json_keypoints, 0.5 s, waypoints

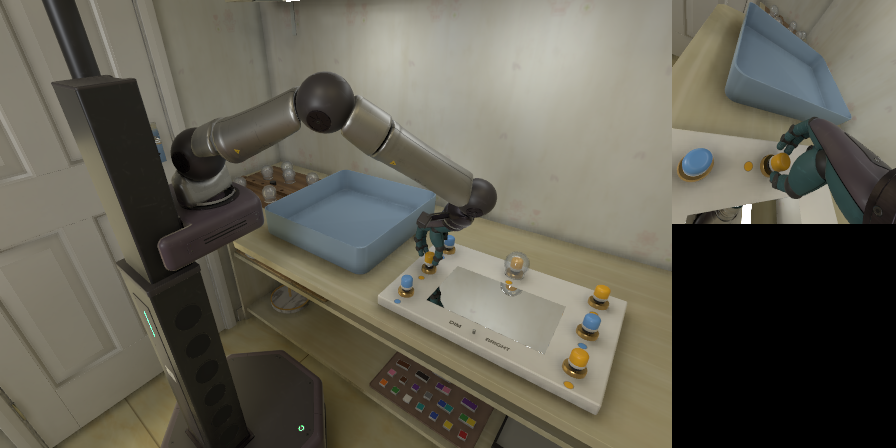R 391 -413 76, 1 -1 -100, 45 89 0, 33, tips 15 23 124, 24 71 125, 7 71 126, -10 40 66, -21 39 59. Base. Camera -306 -753 606, 63 60 -49, 66 -75 -5
{"arm": {"points": [390.1, -412.1, 196.0, 379.3, -436.2, 76.0, 403.1, -389.1, 76.0], "thumb": [15.0, 22.9, 124.4], "index": [23.8, 70.6, 125.4], "middle": [6.7, 70.7, 125.6], "ring": [-9.6, 40.2, 65.7], "little": [-21.4, 39.2, 59.5]}, "base": [0.0, 0.0, 0.000]}

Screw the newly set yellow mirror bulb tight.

{"arm": {"points": [392.0, -414.1, 196.6, 406.7, -436.0, 76.5, 377.5, -391.5, 76.6], "thumb": [15.2, 23.0, 124.4], "index": [23.9, 71.2, 125.5], "ring": [-9.6, 39.6, 65.6], "little": [-21.3, 39.2, 59.5]}, "base": [0.0, 0.1, 0.000]}
